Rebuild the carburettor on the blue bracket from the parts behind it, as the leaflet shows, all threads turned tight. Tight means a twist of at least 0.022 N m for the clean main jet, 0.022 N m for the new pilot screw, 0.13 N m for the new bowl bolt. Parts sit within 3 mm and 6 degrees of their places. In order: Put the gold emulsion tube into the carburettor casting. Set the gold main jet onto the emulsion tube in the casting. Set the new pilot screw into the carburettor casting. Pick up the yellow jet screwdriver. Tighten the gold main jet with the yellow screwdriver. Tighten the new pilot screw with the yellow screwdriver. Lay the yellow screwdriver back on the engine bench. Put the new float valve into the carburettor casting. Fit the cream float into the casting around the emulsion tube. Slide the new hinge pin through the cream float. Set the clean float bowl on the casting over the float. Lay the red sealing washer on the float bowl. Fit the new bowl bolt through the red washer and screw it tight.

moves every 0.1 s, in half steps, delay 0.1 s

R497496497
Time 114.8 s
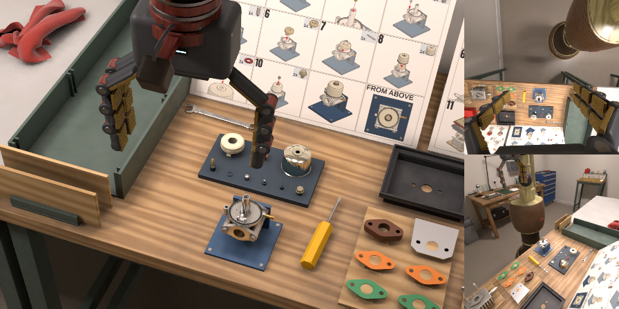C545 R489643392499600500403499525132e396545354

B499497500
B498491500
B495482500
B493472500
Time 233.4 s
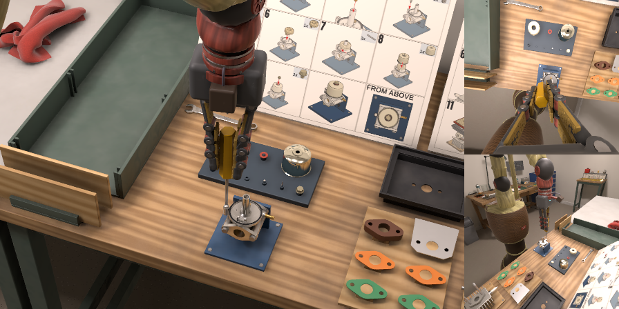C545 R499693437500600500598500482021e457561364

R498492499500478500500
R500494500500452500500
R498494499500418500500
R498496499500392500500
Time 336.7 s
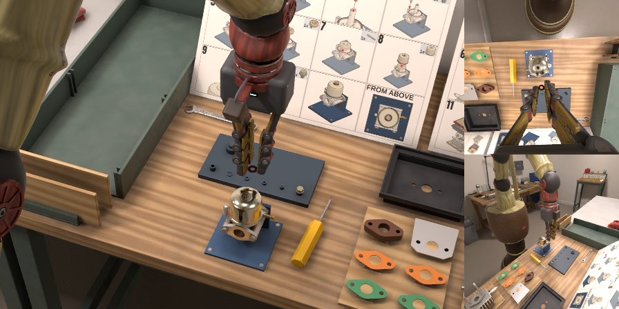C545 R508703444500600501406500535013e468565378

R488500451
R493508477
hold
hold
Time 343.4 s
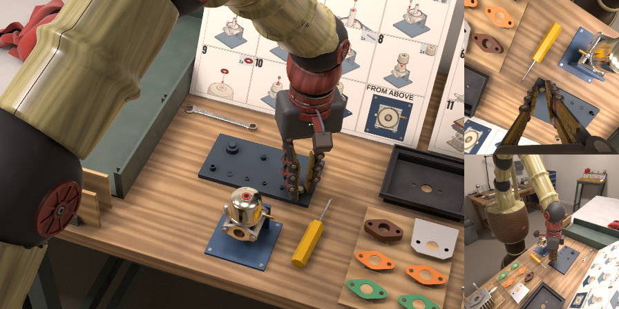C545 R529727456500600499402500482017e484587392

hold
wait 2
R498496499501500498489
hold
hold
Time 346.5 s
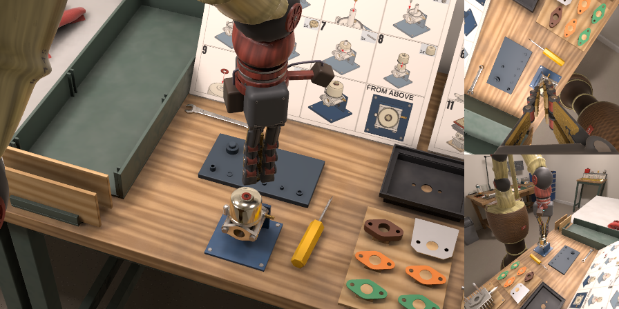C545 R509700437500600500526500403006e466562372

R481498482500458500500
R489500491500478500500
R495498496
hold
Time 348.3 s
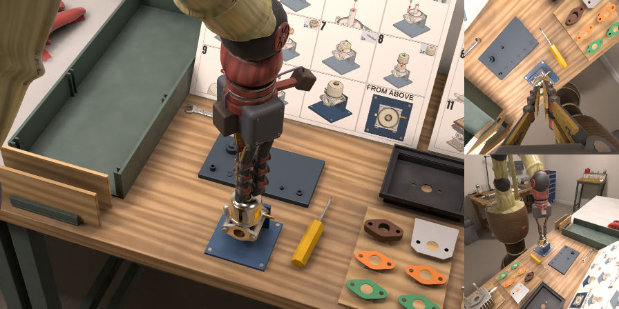C545 R506704434500600500549500413006e465561371

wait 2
R498498499
hold
R498500499
R498502499
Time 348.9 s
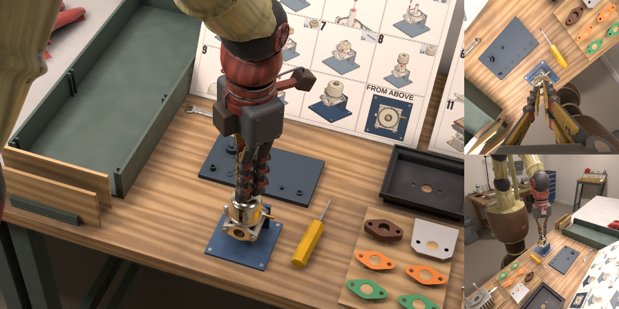C545 R506704434500600500549500413006e465561371

hold
hold
R498496499500522500500
R498496499500550500500
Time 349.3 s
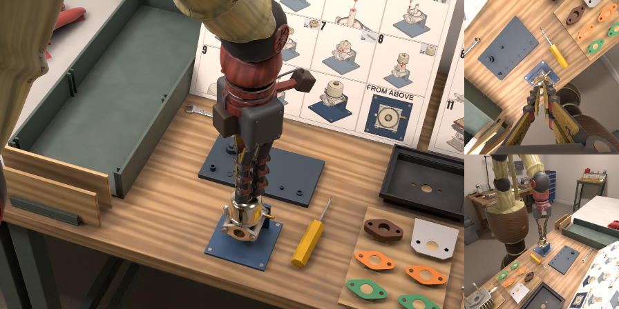C545 R506705434500600500549500413006e465561371

R498496499500580500500
R498496499500600500500
R500496497500610500500
R500496497502612501500
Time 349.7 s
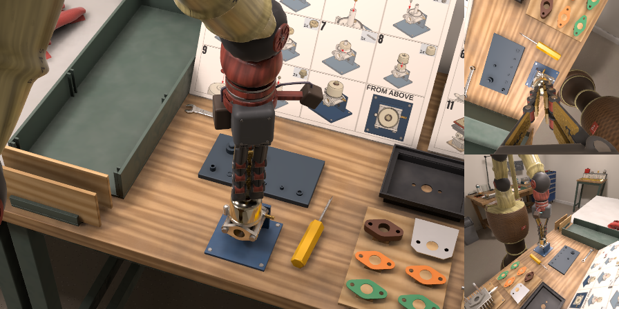C545 R506705435500600500502500400006e465561372

R500496497502614501500
R500496497500614500500
R500496497500614500500
R498496499501614498500
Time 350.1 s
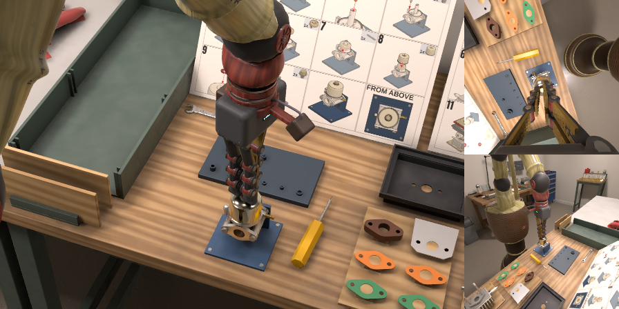C545 R506705434500600500430500429006e466562371

R497496497501614498500
R497496497502612501500
R497496497502612501500
R497496497502614501500
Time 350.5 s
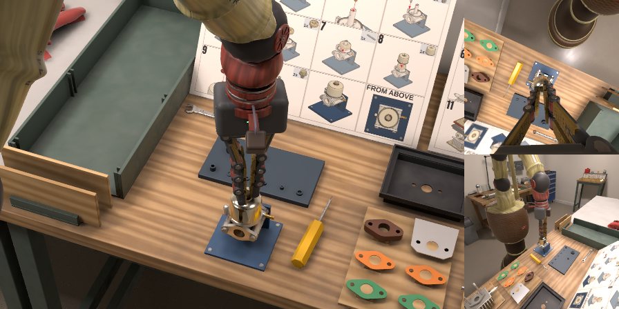C545 R506705434500600500400500500006e465562371

R497496497500614500500
R497496497500614500500
R497496497501612498500
R497496497503612500500
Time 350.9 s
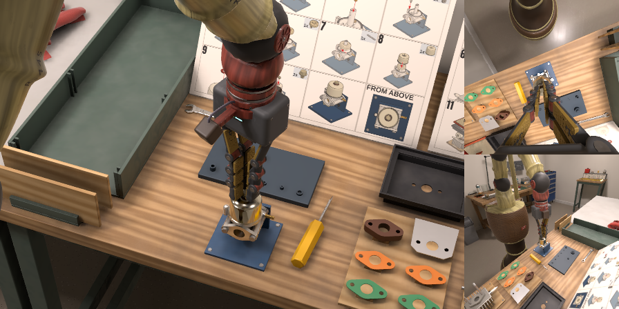C545 R506705434500600500431500572006e465562371

R497496497502614501500
R497496497502614501500
R497496500500614500500
R497496500500614500500
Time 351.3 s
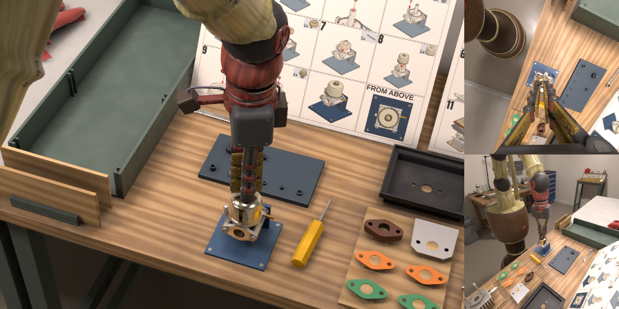C545 R506705434500600500503500600006e465562371

R497496500500614500500
R497496500503612500500
R497496500503612500500
R498496499501610498500
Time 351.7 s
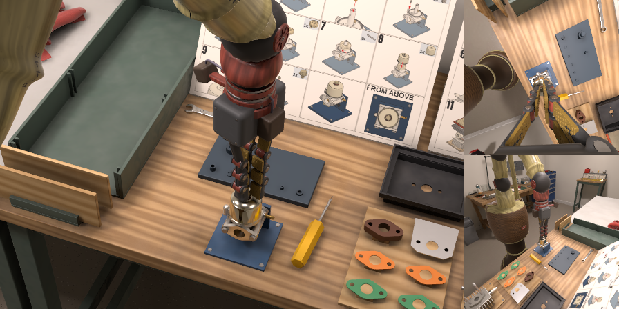C545 R506705434500600499573501568006e465562371

R498496499500596500500
R498496499500576500500
R498496499501544498500
R498496499501518498500
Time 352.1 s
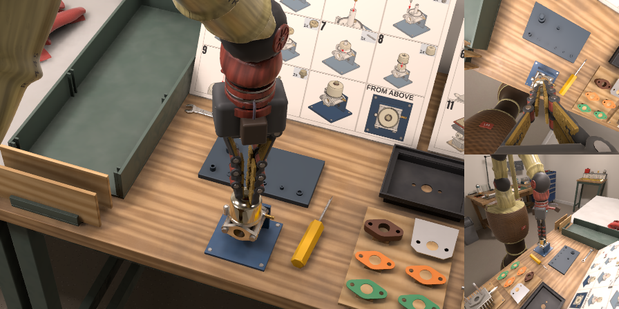C545 R506705434500600499600500507006e465562371

hold
hold
R498496499500500500509
hold
hold
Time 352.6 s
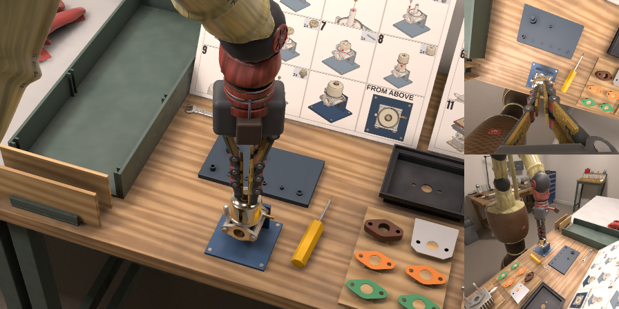C545 R506705434500600500600500499006e465562371

hold
hold
hold
R500498497500496500500
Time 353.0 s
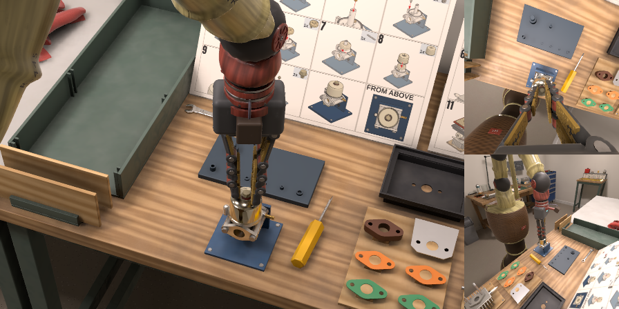C545 R506705434500600500600500499015e465562371

R500496497500476500500
R500496497500450500500
R497496497500418500500
R498496496500394500500
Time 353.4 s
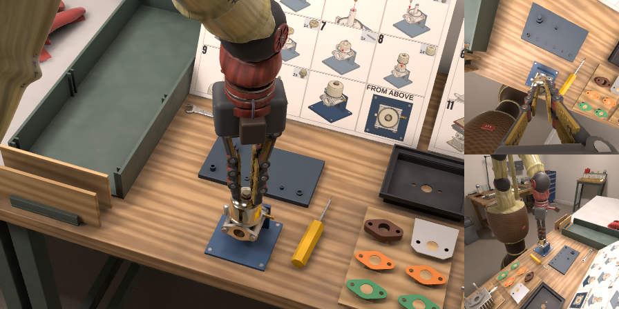C545 R506705434500600500599500516015e465562371

R500496497500382500500
R500496497500378500500
R500498497500376500500
R500496497498376499500
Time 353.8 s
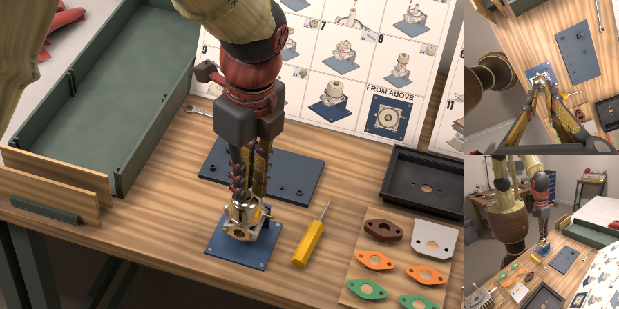C545 R506705434500600500559500581015e465562371

R501496498498378499500
R500496500500378500500
R498498499499378502500
R498498499498378499500
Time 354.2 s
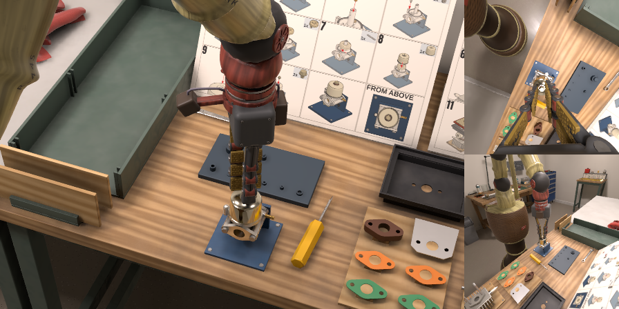C545 R506705434500600500476500597015e465562370

R498498499498376499500
R498496499500376500500
R500496500500378500500
R501496498500378500500
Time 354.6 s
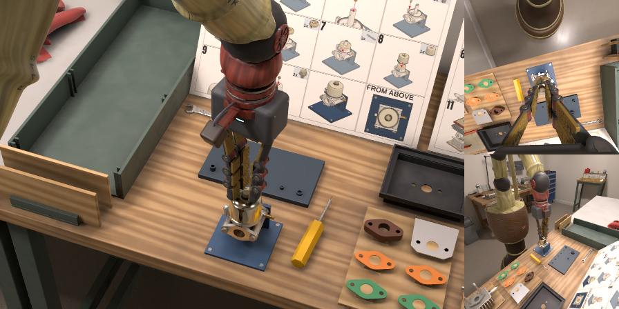C545 R506705434500600500411500545015e465562371

R498498499498378499500
R498498499498378499500
R497496500500376500500
R498496499500376500500
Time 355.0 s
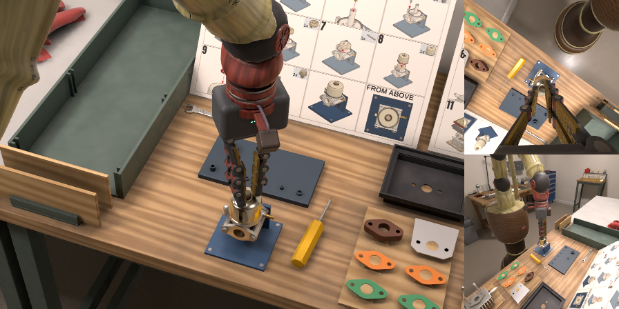C545 R506705434500600500408500462015e465563371

R498496499500378500500
R498498499498378499500
R497496500498378499500
R496498499500380500500
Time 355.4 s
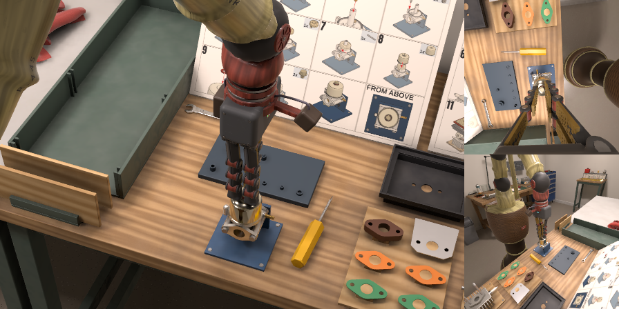C545 R506705434500600500469500405015e465563371

R497496497500394500500
R498498496500414500500
R498496499500450500500
R498496499500480500500
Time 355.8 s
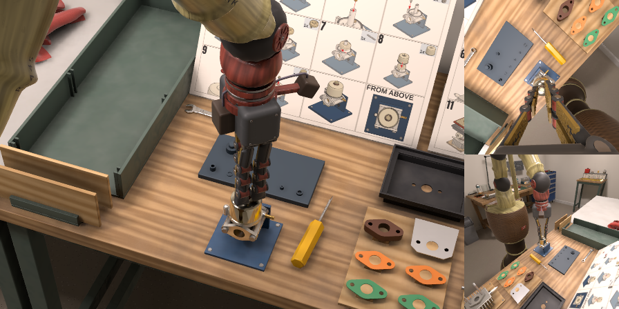C545 R506705434500600500542500409015e465563371

hold
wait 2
R498498499500500500485
hold
hold
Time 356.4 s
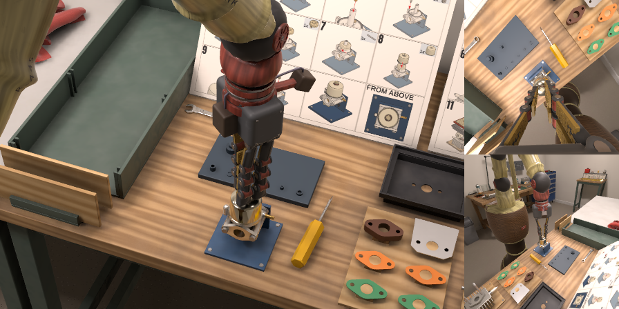C545 R506705435500600500550500413015e465563371

hold
hold
hold
R498496499
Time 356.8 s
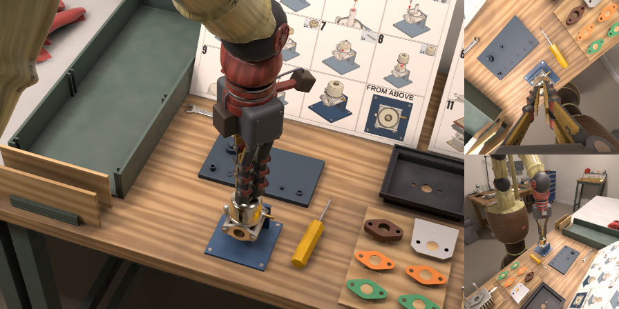C545 R506705434500600500550500413007e465563371

hold
hold
hold
R498496499500504500500
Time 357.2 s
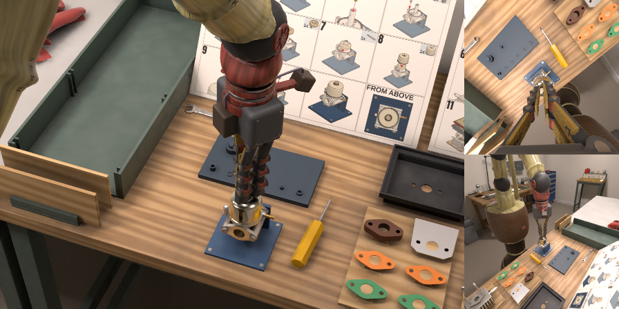C545 R506705434500600500550500413006e465563371

R498496499500524500500
R498496499500548500500
R498496499503578500500
R498496499503600500500
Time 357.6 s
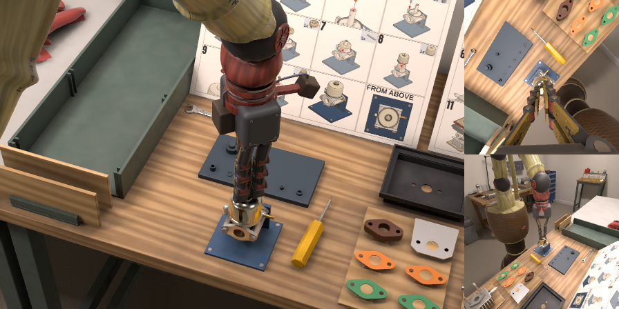C545 R506705435500600499529500404006e465563371

R500496497500610500500
R500496497500612500500
R500496497500614500500
R500496497502614501500
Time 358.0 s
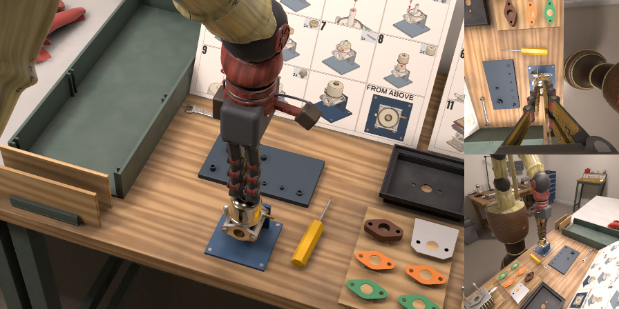C545 R506705435500600500454500411006e465563371

R500496497502614501500
R500496497500614500500
R497496497500614500500
R497496497501612498500
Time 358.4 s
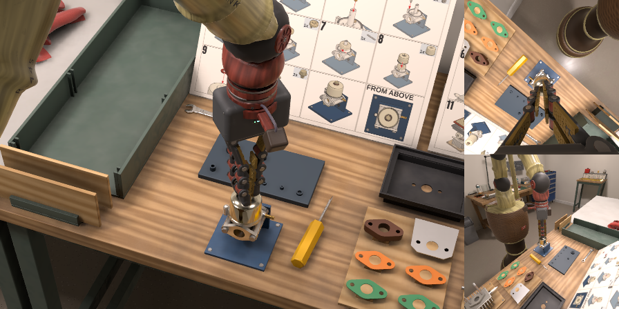C545 R506705434500600500404500471006e465563370

R497496497501612498500
R497496497502614501500
R497496497502614501500
R497496497503614500500
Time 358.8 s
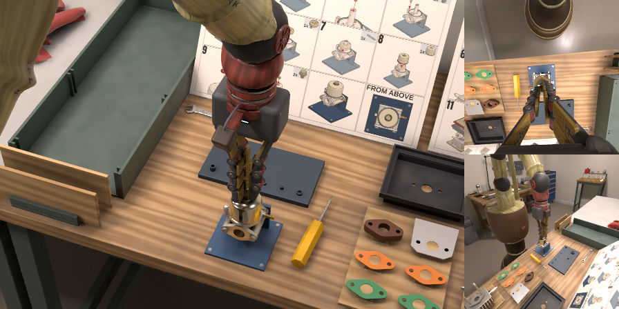C545 R506705434500600500412500548006e465563370

R497496497501614498500
R497496497500614500500
R497496497502612501500
R497496497502612501500
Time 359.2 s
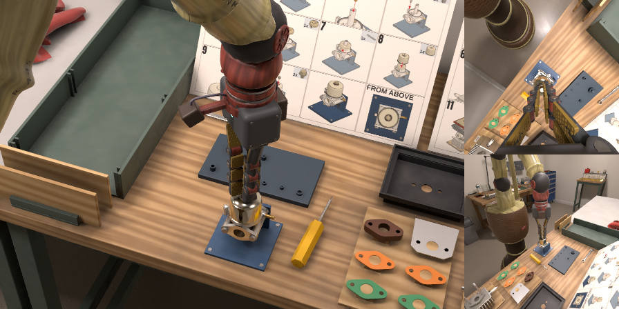C545 R506705434500600500474500596006e465563370

R497496500503614500500
R497496500501614498500
R497496500500614500500
R497496500502612501500
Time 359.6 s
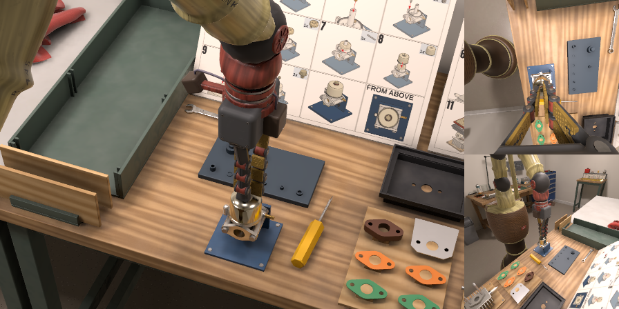C545 R506705434500600500550500586006e464563370

R497496500503612500500
R498496499501610498500
R498496499501598498500
R498496499500576500500
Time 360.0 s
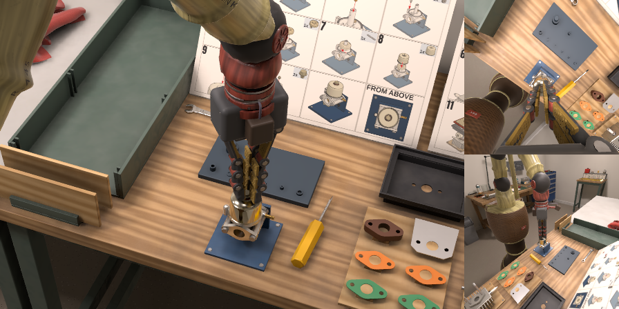C545 R506705434500600500596500526006e464563370

R498496499500544500500
hold
hold
hold
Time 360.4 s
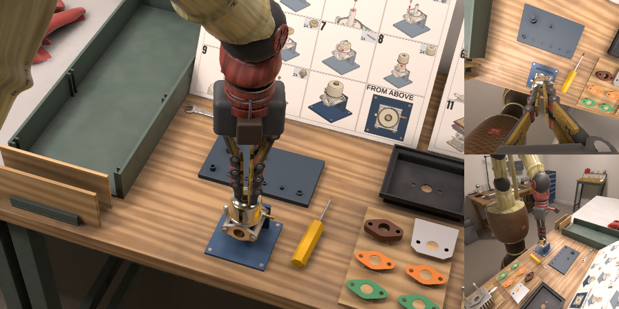C545 R506705434500600499600500500006e464563370

R498496499500500500510
Re508492512
Re508492512
hold
Re505496509
hold
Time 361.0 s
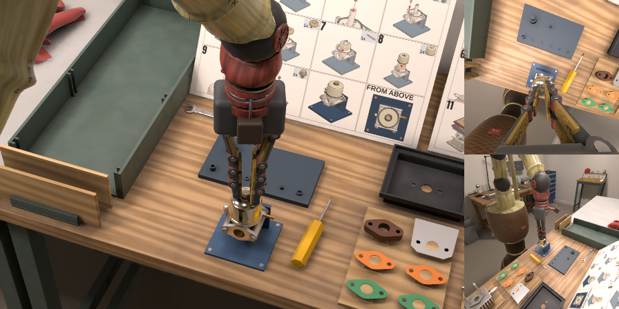C545 R506705434500600499600500499015e465563371

R500498497500488500500
R500498497500466500500
R498496496500434500500
R498496496500404500500
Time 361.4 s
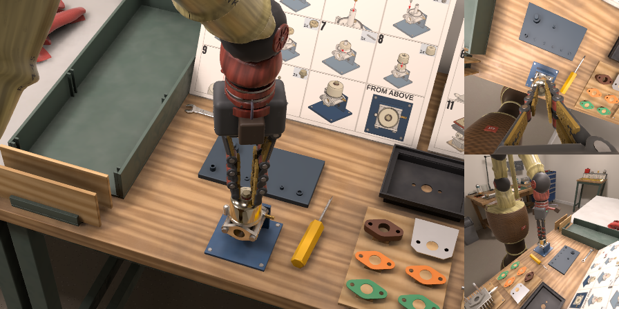C545 R506705434500600499600500509016e465563371

R498496496500386500500
R500498497500378500500
R500496500500378500500
R500496497500378500500
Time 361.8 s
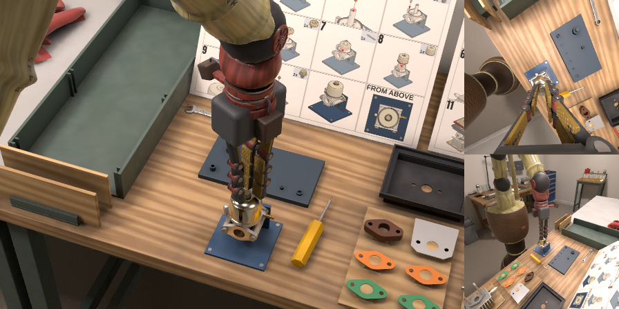C545 R506705434500600500567500574016e465563370

R500496497500378500500
R500498497500376500500
R500496500498376499500
R500496500498378499500
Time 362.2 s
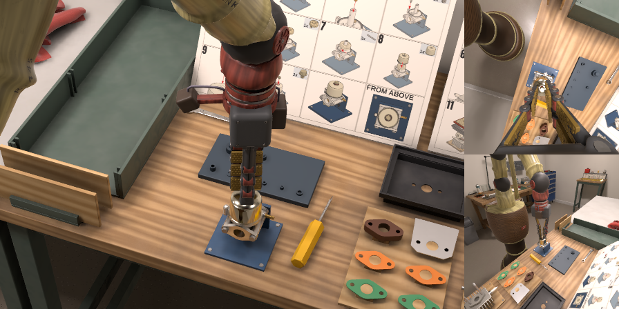C545 R506705434500600500487500599016e465563370

R500496500500378500500
R500496500500378500500
R500496500500376500500
R498496499498376499500
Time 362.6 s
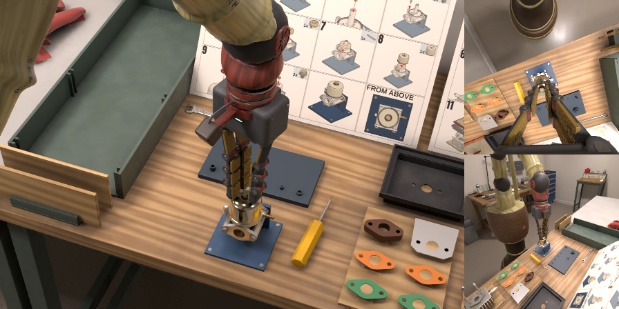C545 R506705434500600500416500555016e465563370

R498498499498378499500
R498498499500378500500
R498496499500378500500
R498496499500376500500
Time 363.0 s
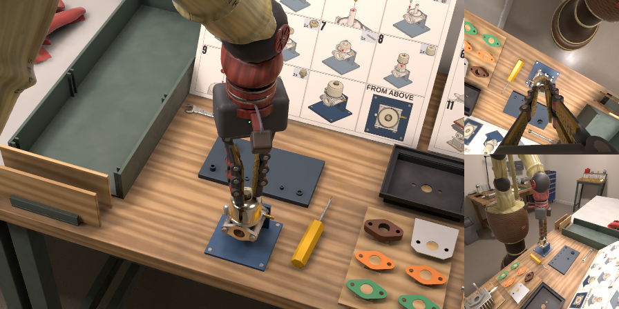C545 R506705434500600500404500472016e465563370

R498496499498376499500
R497498497498378499500
R496498499500378500500
R497498497500378500500
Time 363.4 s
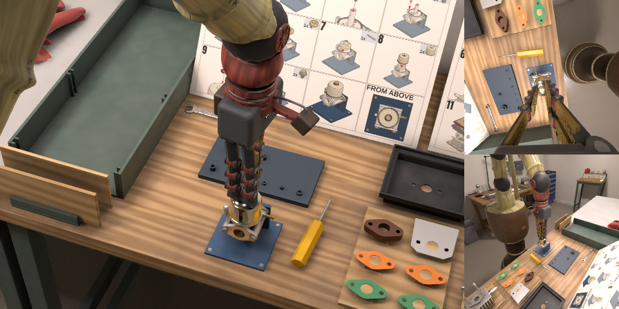C545 R506705434500600500459500409016e465563370

R498496499500386500500
R498496499500402500500
R498496499500432500500
R497498497500466500500
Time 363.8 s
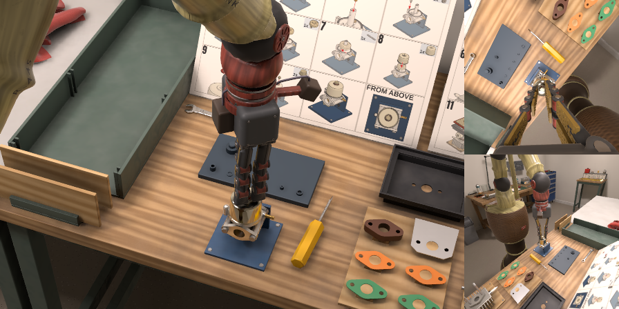C545 R506705435500600500536500407016e465563370

hold
hold
hold
hold
R500496497500500500484
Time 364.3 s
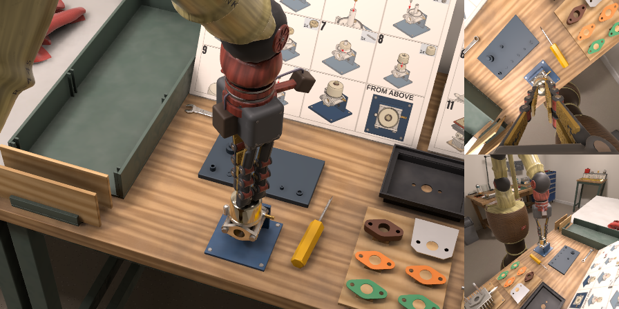C545 R506705434500600500550500413016e465563370

hold
hold
hold
hold
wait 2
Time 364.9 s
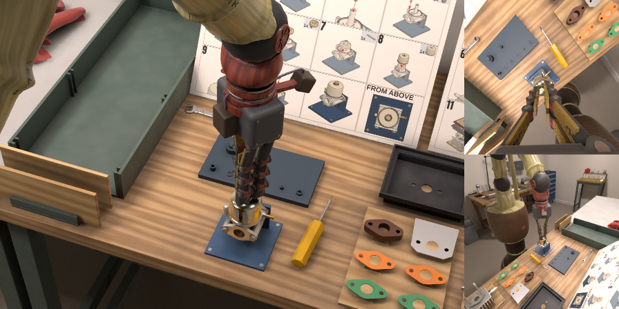C545 R506705434500600500550500413008e465563370

hold
hold
hold
R498496499500504500500
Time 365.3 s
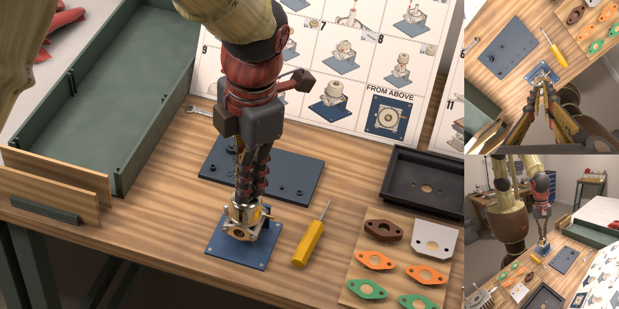C545 R506705434500600500550500413006e465563370

R498496499500524500500
R498496499500548500500
R498496499500578500500
R498496499501600498500
